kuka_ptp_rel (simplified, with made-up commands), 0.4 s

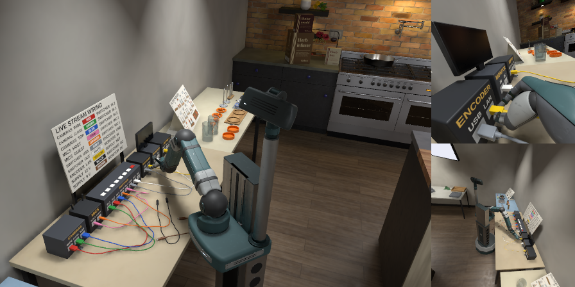R joints 92 56 91 -30 66, 72 -734 900, 53 -61 -59, -75 -66 1, 4, tips 14 34 124, 16 60 125, 7 46 63. Torso joints 647. Base. Camera 639 1003 2043, -44 -76 -48, -87 48 3

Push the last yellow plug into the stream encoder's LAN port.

PTP_REL {A1 0.39, A2 -1.09, A3 0.97, A4 0.08, A5 -0.12}
GRIP(13.6)
SET_thumb({thumb_x 0.3, thumb_y -6.6, thumb_z 0.2})
SET_index({index_x -0.1, index_y 7.1, index_z 0.2})
SET_middle({middle_x 0.0, middle_y -2.0, middle_z 6.9})
